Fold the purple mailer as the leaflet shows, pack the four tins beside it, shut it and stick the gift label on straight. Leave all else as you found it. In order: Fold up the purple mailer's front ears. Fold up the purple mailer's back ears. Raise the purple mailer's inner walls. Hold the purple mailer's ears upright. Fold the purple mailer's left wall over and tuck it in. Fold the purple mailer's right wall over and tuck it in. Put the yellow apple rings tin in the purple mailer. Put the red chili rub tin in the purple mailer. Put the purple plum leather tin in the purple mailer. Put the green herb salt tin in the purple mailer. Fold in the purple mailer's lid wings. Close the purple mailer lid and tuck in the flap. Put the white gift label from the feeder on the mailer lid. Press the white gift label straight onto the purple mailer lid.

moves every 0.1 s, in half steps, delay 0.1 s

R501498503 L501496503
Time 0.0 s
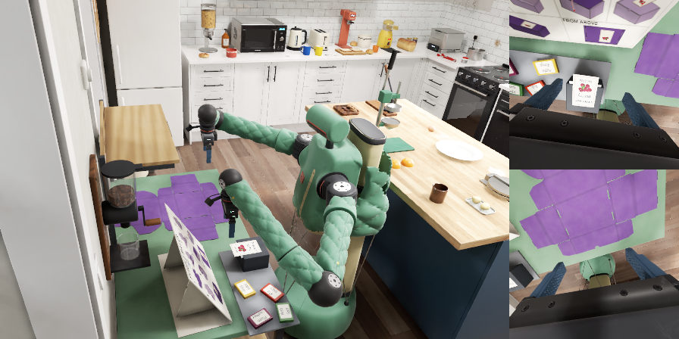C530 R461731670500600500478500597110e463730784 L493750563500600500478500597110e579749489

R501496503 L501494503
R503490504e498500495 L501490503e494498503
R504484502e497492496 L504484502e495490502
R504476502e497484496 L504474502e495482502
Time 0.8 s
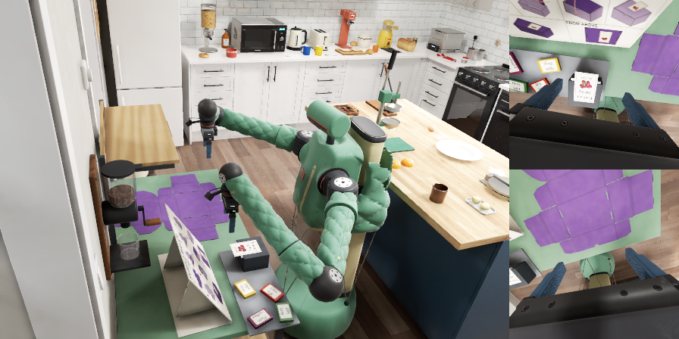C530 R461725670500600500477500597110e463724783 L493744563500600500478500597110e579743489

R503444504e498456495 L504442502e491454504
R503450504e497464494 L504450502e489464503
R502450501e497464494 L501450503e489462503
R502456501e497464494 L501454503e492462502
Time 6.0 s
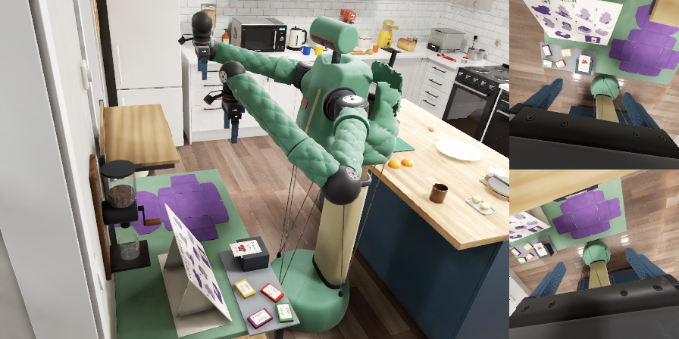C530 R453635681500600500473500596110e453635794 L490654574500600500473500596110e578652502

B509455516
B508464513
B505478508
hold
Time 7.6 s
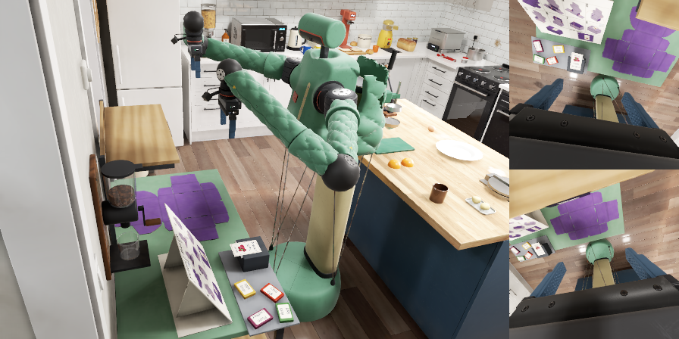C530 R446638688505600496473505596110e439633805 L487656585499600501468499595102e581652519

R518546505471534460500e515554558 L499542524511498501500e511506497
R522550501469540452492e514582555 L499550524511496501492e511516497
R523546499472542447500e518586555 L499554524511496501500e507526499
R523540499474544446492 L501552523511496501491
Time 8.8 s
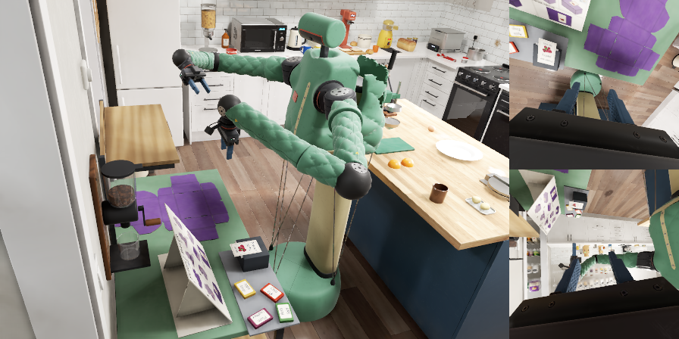C530 R455658688555545430575510565052e457665843 L486688598496597522459478589051e592660518

R495520502499538438500e531534535 L500546521506494501500
R493522501499536438492 L502546522506496501492
R491524500501536439500 L502546522506496501500
R488528501502536436492 L500548521504494500491
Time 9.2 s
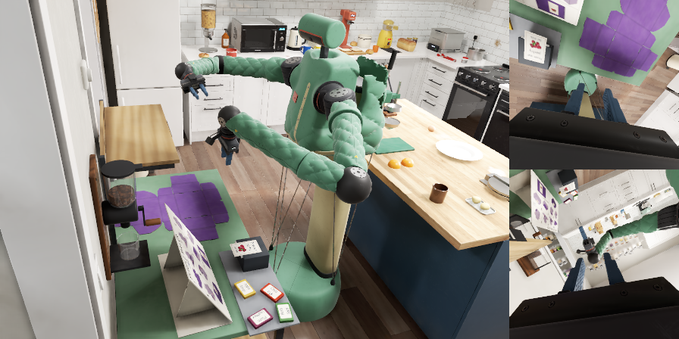C530 R454662688551524417586478546035e464671852 L486696602495596526457474586035e593664518

R486532501503534434500 L500546521504494500500e489516503
R484538500504532437491 L500544521504496500492
R482544500505534435500 L501546519502496501500
R481550501505532435492 L500546518500496500492
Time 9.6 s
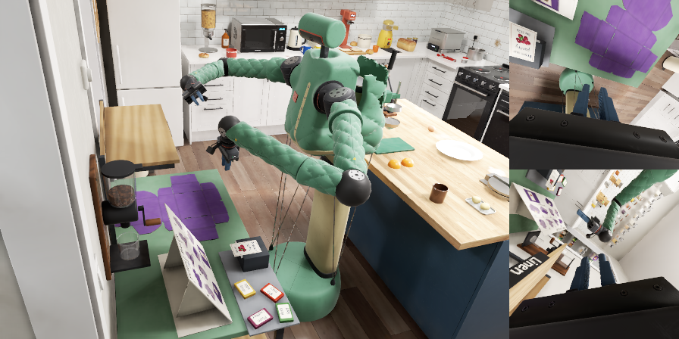C530 R450670687534505406572435522018e471676858 L486708606494595529453471584018e593667518

R480554503505532435500 L500544518
R480558503507532436490 L500544518500498500490
R480564503506532438500 L500546518
R481570506507534436500 L500546518500498500500
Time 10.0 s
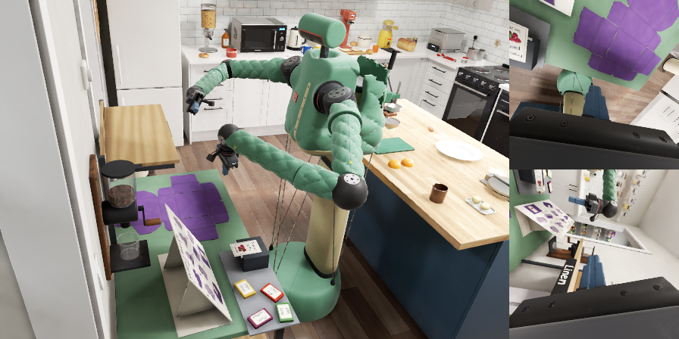C530 R445682688512499401538407506000e476680862 L485718610493595529452471583000e591671519

R481574510509534437500 L498544517498498499500
R481578510509534437500 L498542517497498501500
R483580511508534438500 L499542515496500500500
R485586515509534437500 L501544514496500500500
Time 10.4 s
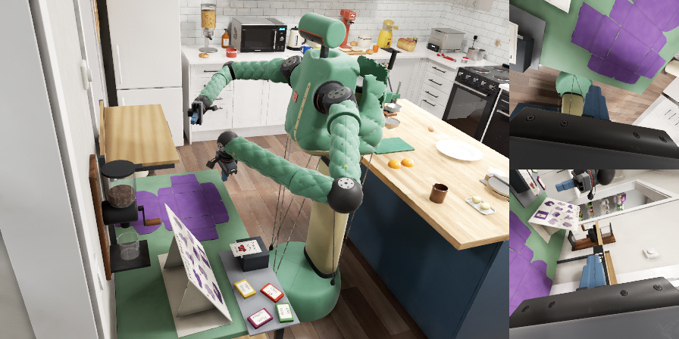C530 R441698689489504401493400496000e480684865 L485727613493596528451472582000e589675520

R488590518509536437500 L499542515496502500500e473518508
R490592519510536439500 L500542516494502499500
R491592520511538440500 L499542515494502499500
R494592524511540440500 L500542513493502501500
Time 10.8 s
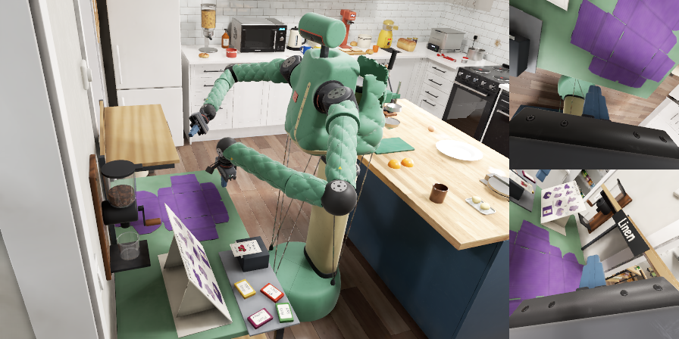C530 R438718693469520407450414498000e483688866 L484737616495597524451476584000e585679521

R499594524510540442500 L501540512491504500500
R501596528512542443500 L501540512491504500500
R502592530514544444500 L501540512489504499500
R504590531514546444500 L501540512489504499500
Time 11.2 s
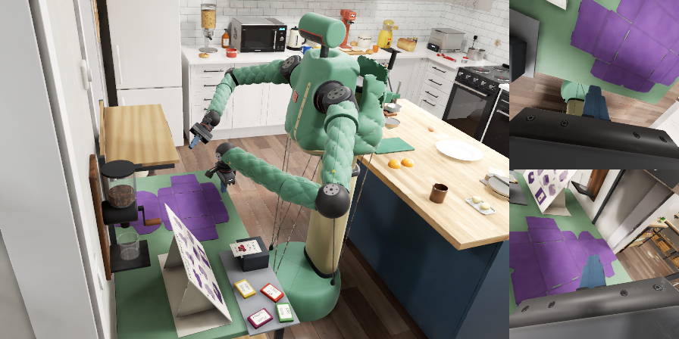C530 R437737698457543420420441511000e484693864 L484746618496598519453481586000e581684523

R508588532516548445500 L499538511490506497500
R510580532517548448500 L500536509490506497500
R514574533517548450500 L502536508488506498500
R516568534518550453500 L502534508488506498500
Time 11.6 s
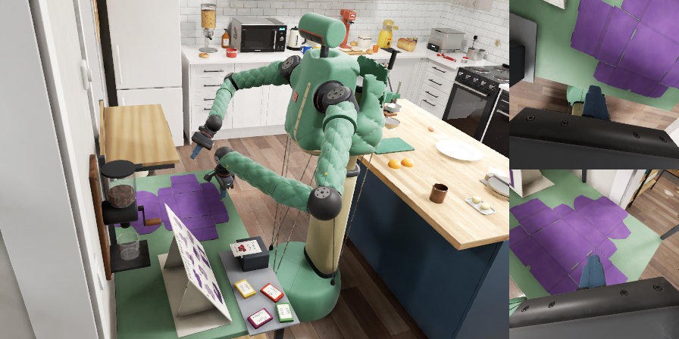C530 R438755705455568442411472536000e484700860 L483754620498599512456489589000e575688526

R522560532520552454500 L502534510488508498500e463516514
R523554533522554455500 L501532507488508498500
R525542529523554458500 L502532505488508498500
R528534528526556459500 L503532506486508497500
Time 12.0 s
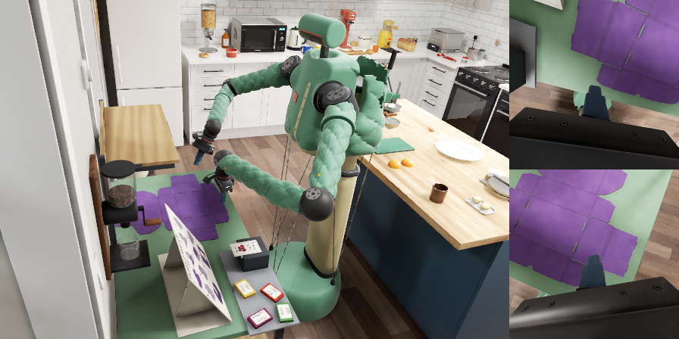C530 R442768711464587468424493565000e481707854 L483762622500600503461497592000e569691528

R533522524530556461500e465530438 L503532506484508496500
R534512521531554462500 L503528506484506496500
R534500518530546469500 L504524505487506495500
R531494514527538474500 L504520505490506497500
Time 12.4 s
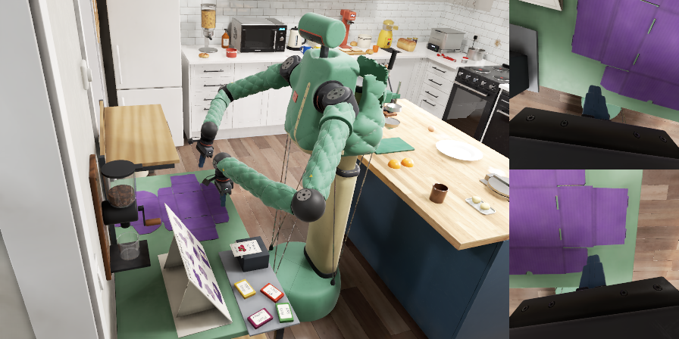C530 R448773716483598497453494588000e476713844 L483768623503600492466508594000e563695532

R524490510521528482500 L504514505492504498500
R516490504515518490500 L504508505494502499500
R510492503507510495500 L503502504
L502498501
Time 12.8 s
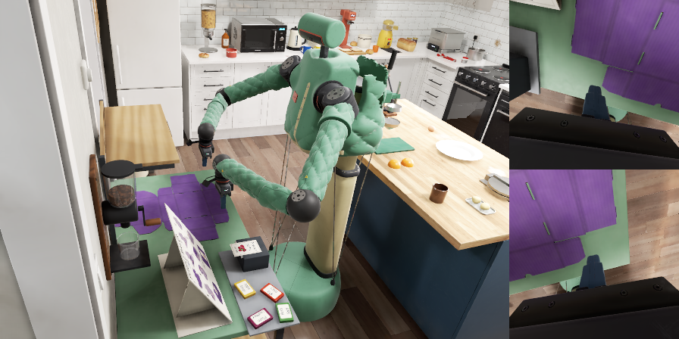C530 R452772718495599513468486594000e473717836 L484772624504599487469514594000e560697534

hold
R502498501
hold
hold
L502496501
R504496502 L504496502
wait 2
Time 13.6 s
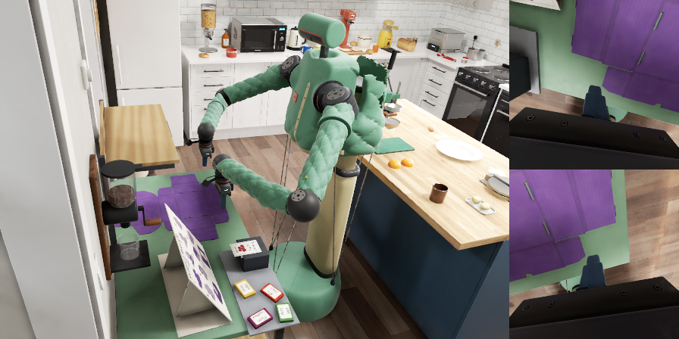C530 R452771718495599513469486594000e473717836 L484771624504599487469514594000e560697534

hold
R502510501 L502508501
R502526501 L502524501
R504552502501500498500 L504550502
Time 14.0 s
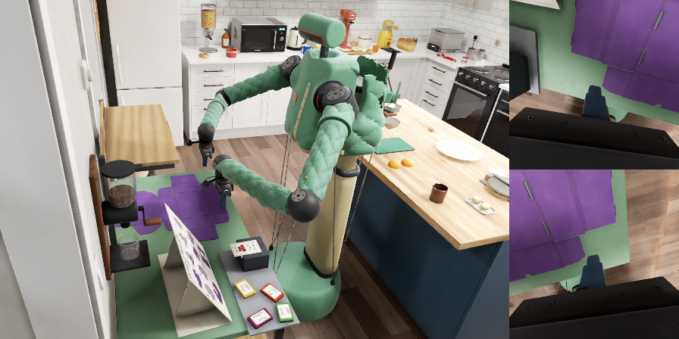C530 R453773718495599513469486594000e473717836 L484773624504599487469514594000e560697534

R504570502 L504570502e494528515
R504580502 L504582500e493530517
R502578501 L502578501
R502562501 L502562501
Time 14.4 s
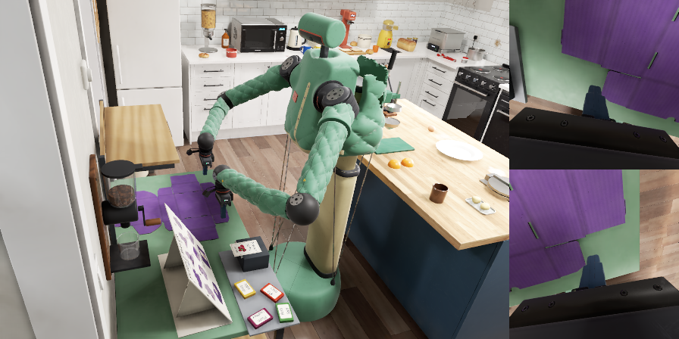C530 R453788719496599514469486594000e476722835 L484787624505599487469514594000e560702536

R502540501 L502540501
R502522501e498506490 L503522499
R502516501e496504491 L504516500
R502508501 L502508501
